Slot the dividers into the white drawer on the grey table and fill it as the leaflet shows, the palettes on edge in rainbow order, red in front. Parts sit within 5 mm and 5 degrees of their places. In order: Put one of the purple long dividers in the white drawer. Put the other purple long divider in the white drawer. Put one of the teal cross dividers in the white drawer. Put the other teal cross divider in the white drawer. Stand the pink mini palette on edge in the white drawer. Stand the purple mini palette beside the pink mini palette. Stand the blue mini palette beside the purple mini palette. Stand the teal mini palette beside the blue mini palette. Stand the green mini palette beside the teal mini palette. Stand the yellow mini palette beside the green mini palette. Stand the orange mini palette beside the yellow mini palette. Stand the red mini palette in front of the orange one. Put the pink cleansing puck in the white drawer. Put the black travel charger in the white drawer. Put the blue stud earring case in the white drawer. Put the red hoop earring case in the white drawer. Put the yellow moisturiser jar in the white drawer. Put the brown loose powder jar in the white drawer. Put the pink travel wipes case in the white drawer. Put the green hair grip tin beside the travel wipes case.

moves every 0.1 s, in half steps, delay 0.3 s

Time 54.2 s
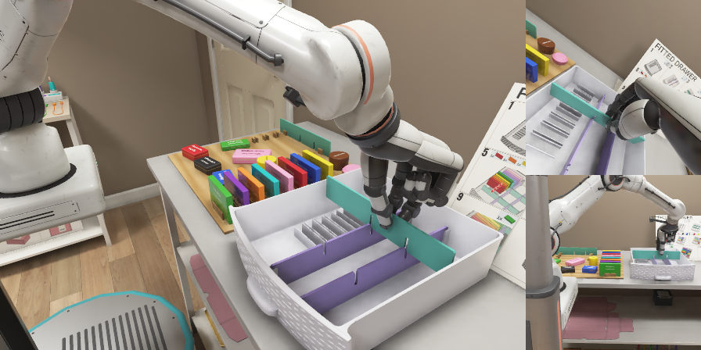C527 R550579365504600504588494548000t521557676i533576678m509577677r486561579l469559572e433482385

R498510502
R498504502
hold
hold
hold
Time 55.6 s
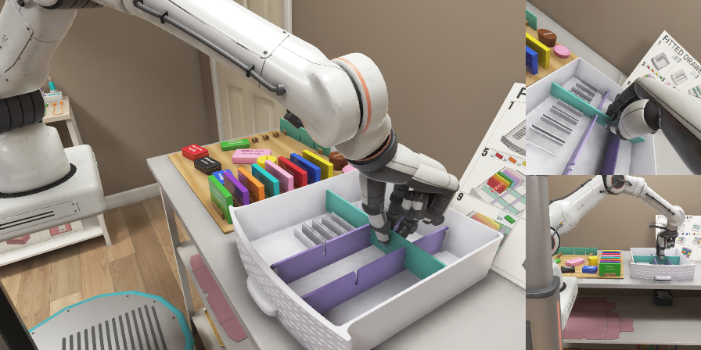C527 R550587364504600504587495549000t521557676i533576678m509577677r486561579l469559572e435485384

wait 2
Rt501511496i499494498m500495498
R498498502t499500500i500499500m500499500
Rt500499500i500501500m500501500
R498500502t500499500i500502500m500502500
Rt500499500i500502500m500503500
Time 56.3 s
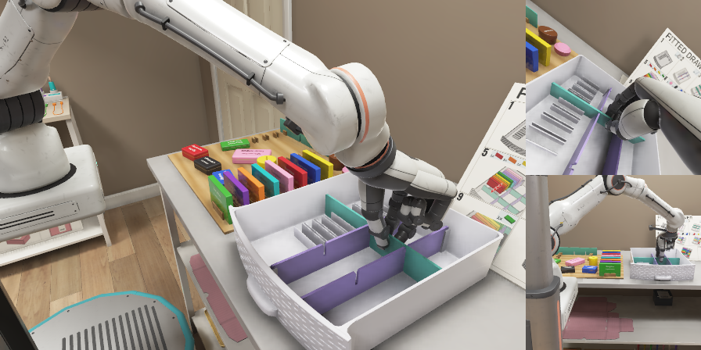C527 R550589364504600504587495549000t521556676i534577678m509577677r486561579l469559572e436485384

R498496500t500498500i500503500m500503500
R498488500t500493500i500506500m500506500r500498505l501498504
R498482500t500494500l500498504
R498474502r500497509l501497508
R498466502r500499506l500499505
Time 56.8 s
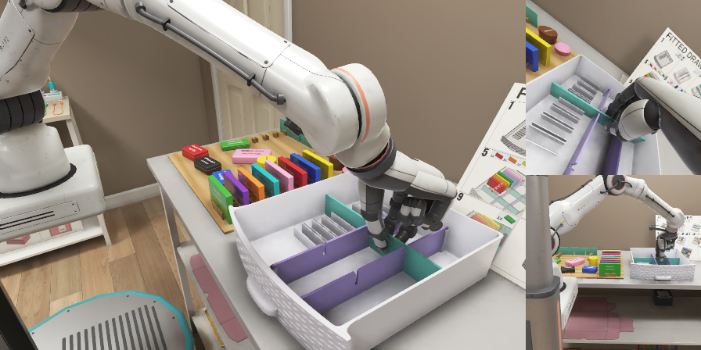C527 R550589364504600504587495549006t521553677i534580678m509581677r486561580l469559572e436485384

R497442505r500500505l500500504
R494420517r500500503l501500502
R490422547498500500500r500500503l501500502
R486446577r500500503l501500502
R484474599r500499502l500500502
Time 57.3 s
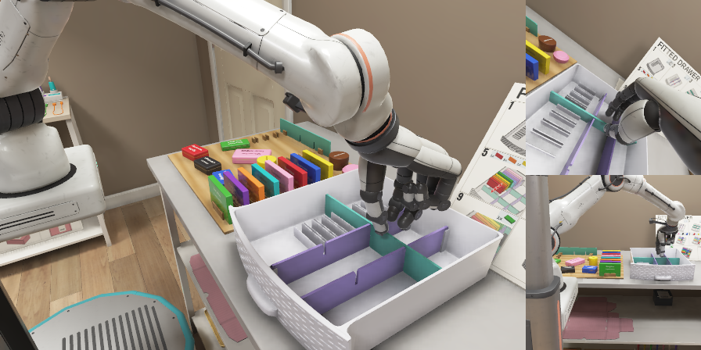C527 R550578365504600504587494549016t521548677i534585678m509585677r486558590l469557581e434482385

R482494607r500499502
R481504610l500499501
R482504609500502502500
R481504610
R482504609
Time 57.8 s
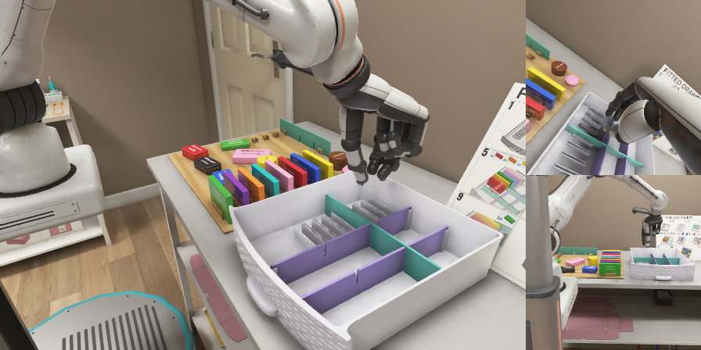C527 R546569389504600503587495549016t521548677i534585678m509585677r486557594l469556584e426469396

R482504609
R482504607
R482504609
R482506609
R481504610500500500500
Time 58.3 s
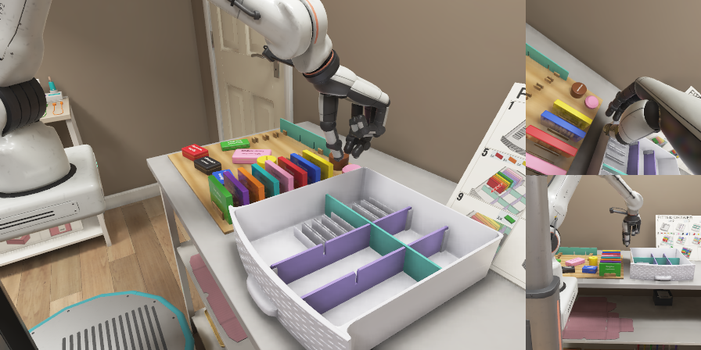C527 R542571419503600502588496548016t521548677i534585678m509585677r486557594l469555584e421463409

R482504609
R482504609
R481504610500500500500
R482504609
R482506607
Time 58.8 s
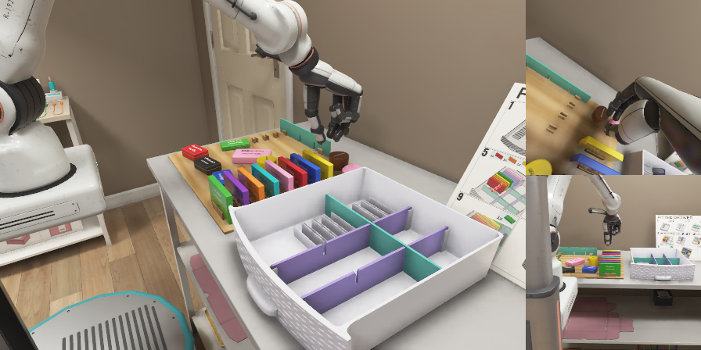C527 R538573449503600502588497547016t521548677i534585678m509585677r486557594l469555584e418461419

R484506609502500500500
R484504607
R484506599
R487508585500500500500
R491516553
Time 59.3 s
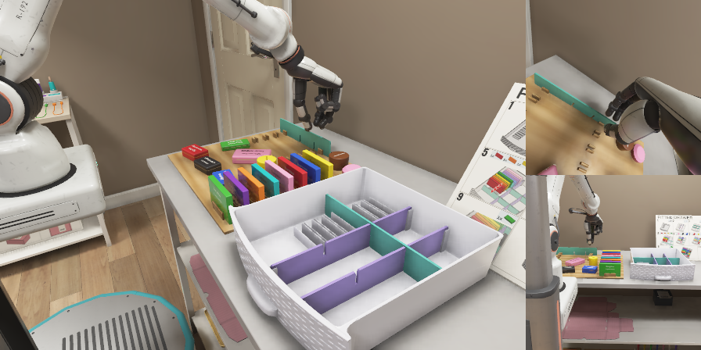C527 R533575480502600501588497547016t521548677i534585678m509585677r486557594l469555584e418462431

R496522522
R498516502
hold
hold
hold
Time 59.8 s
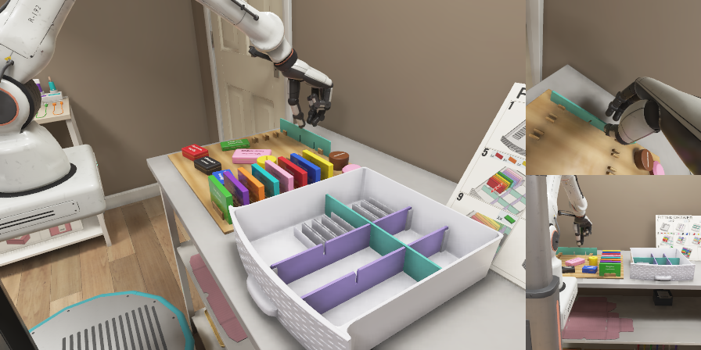C527 R531579496502600501588498547016t521548677i534585678m509585677r486557594l469555584e420465439

hold
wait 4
R499498496
hold
hold
hold
